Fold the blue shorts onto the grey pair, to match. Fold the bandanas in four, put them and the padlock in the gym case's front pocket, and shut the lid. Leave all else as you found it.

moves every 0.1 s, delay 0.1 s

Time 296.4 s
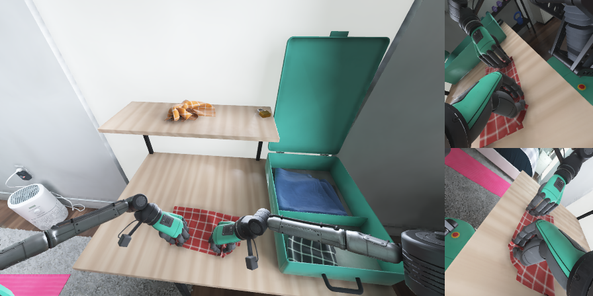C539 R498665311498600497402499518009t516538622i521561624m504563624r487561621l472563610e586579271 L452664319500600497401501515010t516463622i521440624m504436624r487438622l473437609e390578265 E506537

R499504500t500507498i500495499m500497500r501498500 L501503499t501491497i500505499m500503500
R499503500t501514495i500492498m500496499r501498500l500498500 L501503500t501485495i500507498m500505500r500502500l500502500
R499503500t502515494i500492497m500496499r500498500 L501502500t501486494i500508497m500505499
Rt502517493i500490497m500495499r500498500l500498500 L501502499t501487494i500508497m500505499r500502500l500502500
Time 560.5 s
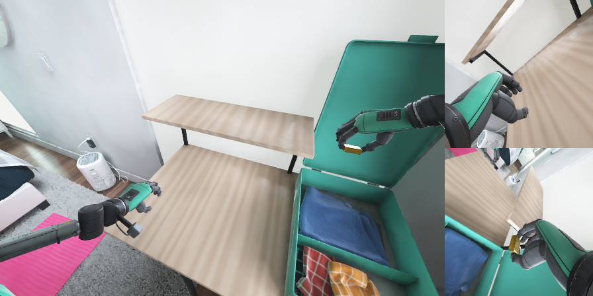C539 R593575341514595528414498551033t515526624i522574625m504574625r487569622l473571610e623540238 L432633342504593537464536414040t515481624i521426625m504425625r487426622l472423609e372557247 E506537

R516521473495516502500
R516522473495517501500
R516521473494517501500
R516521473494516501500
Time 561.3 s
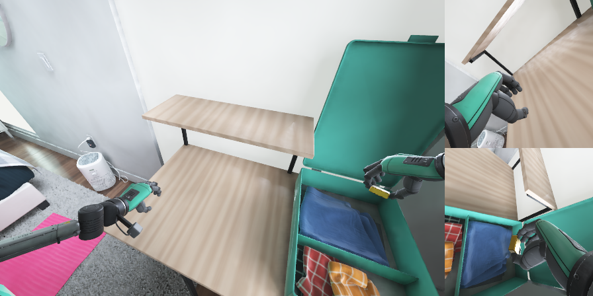C539 R607593318519598505448505585033t515526624i522574625m504574625r487569622l473571610e624532215 L431633342504593537464536414040t515481624i521426625m504425625r487426622l472423609e372557246 E506537

R513523473497515499500
R510524473497515499500
R508525473498515498500e496493485
R507526473499515497500e496494486
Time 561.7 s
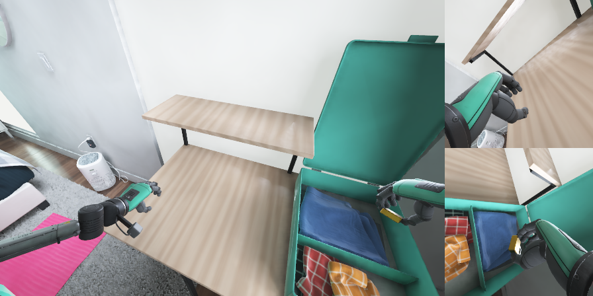C539 R612603306519598496468510594033t515526624i522574625m504574625r487569622l473571610e623527207 L431633342504593537464536414040t515481624i521426625m504425625r487426622l472423609e372557247 E506537

R506526473500515496500e496495489
R505527473500515496500e497496490
R505527473500515496500
R506527473500515496500
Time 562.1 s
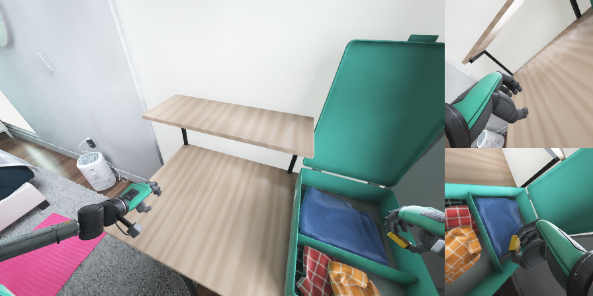C539 R615614295523597491490511599033t515526624i522574625m504574625r487569622l473571610e621525202 L432633342504593537464536414040t515481624i521426625m504425625r487426622l472423609e372557247 E506537

R506527473500514496500
R505527474500514496500
R504528475500513496500
R504529478500513497500
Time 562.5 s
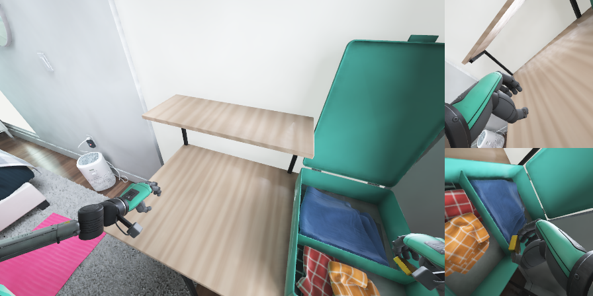C539 R617626283525596486511511599033t515526624i522574625m504574625r487569622l473571610e621526200 L431633342504593537464536414040t515481624i521426625m504425625r487426622l472423609e372557247 E506537

R503530480501511497500t504525492i498480495
R501530483501509497500
R500526487501507497500
R500520490501506498500
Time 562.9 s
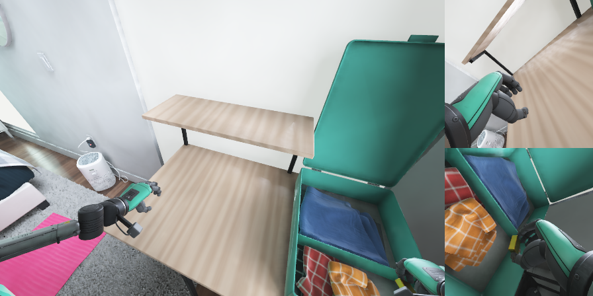C539 R619639274527595483527509596033t515526624i521575625m504573625r487569622l473571610e622530204 L432633342504593537464536414040t515481624i521426625m504425625r487426622l472423609e372557247 E506537

R500512494
R500506497
R500501499500501500500
hold
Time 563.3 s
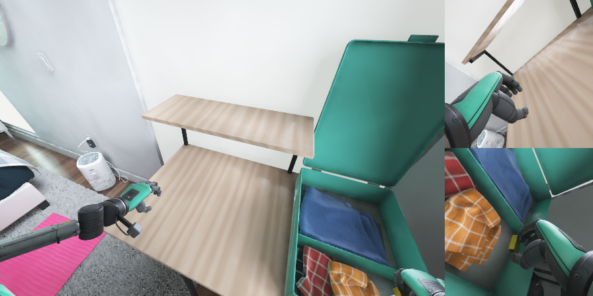C539 R619645272528594483533508594033t516526624i521575625m504573625r487569622l473571610e623533207 L432633342504593537464536414040t515481624i521426625m504425625r487426622l472423609e372557247 E506537

R500499500500500500500
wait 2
R500500500
R500501500
R500503500
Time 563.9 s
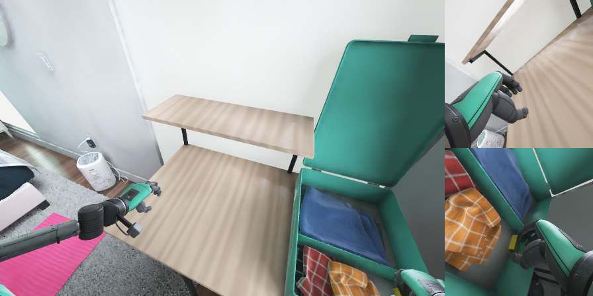C539 R619645272528594482533508594033t516526624i521575625m504573625r487569622l473571610e623533207 L432633342504593537464536414040t515481624i521426625m504425625r487426622l472423609e372557247 E506537

R500505500
R500505500
R500505499t502524492m502494499
R501505499
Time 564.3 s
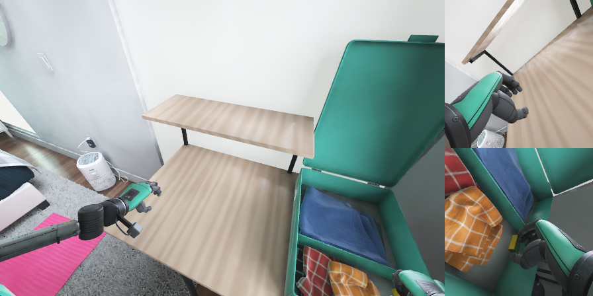C539 R619647272528594482533508594033t516526624i521575625m504573625r487569622l473571610e623534208 L432633342504593537464536414040t515481624i521426625m504425625r487426622l472423609e372557246 E506537

R501505500
R500505500
R500506500
R501506500
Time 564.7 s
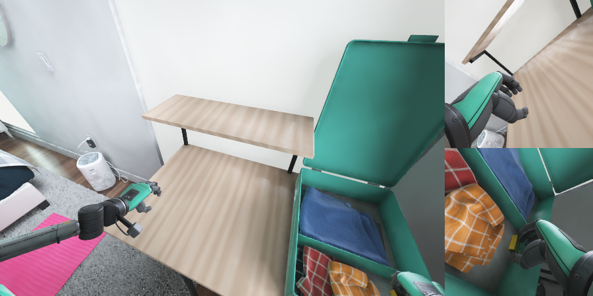C539 R619650271528594482533508594033t516526624i521575625m504573625r487569622l473571610e624536210 L432633342504593537464536414040t515481624i521426625m504425625r487426622l472423609e372557247 E506537

R501505500
R500505500
R500505500
R501505500
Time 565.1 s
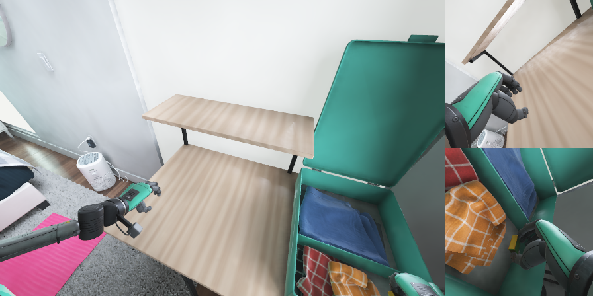C539 R619652271528594482533508594033t516526624i521575625m504573625r487569622l473571610e624537212 L432633342504593537464536414040t515481624i521426625m504425625r487426622l472423609e372557247 E506537

R501505500
R500505500
R500505500
R500505500
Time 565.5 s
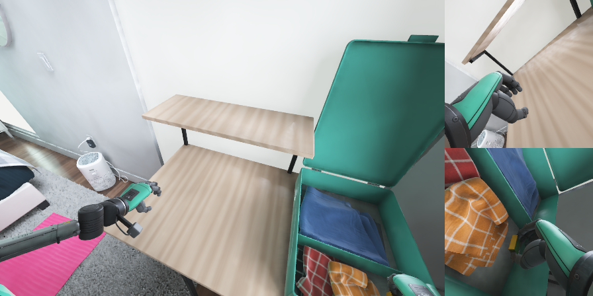C539 R620655271528594483533508594033t516526624i521575625m504573625r487569622l473571610e624538214 L431633342504593537464536414040t515481624i521426625m504425625r487426622l472423609e372557247 E506537

R500505500
R500505500
R500505500
R500505500
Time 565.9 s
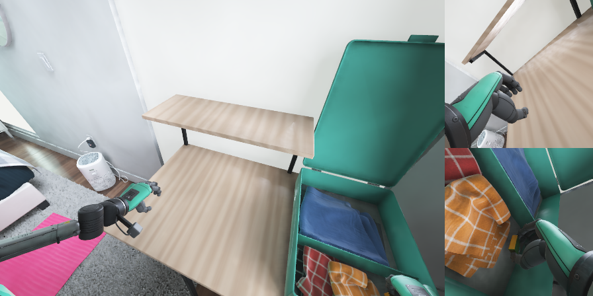C539 R620657272528594483533508594033t516526624i521575625m504573625r487569622l473571610e624540215 L432633342504593537464536414040t515481624i521426625m504425625r487426622l472423609e372557247 E506537

R500506500
R500506499
R500506499
R500499500
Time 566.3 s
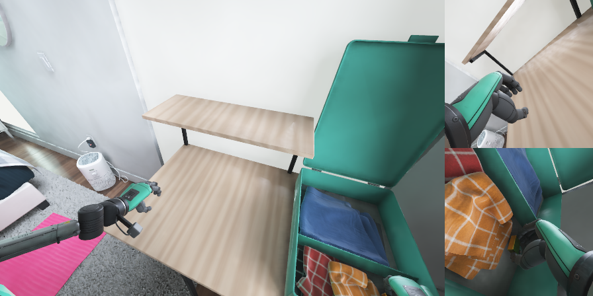C539 R620659272528594483533507594033t516525624i521574625m504573624r487569622l473571610e625541217 L432633342504593537464536414040t515481624i521426625m504425625r487426622l472423609e373557247 E506537

hold
R501500500
hold
hold
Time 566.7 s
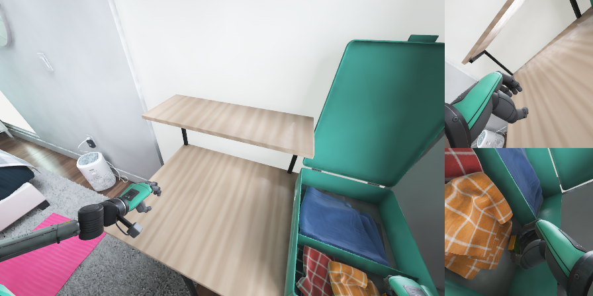C539 R620659272528594483533508594033t515525624i521574626m505573624r487569622l473571610e624541217 L431633342504593537464536414040t515481624i521426625m504425625r487426622l472423609e372557246 E506537

hold
Rt501521494i499484496m500496499
Rt500516496i499487497m500497500
R500501499t500510498i499491498m500498500
R500502499t501503500i500498500m501499500
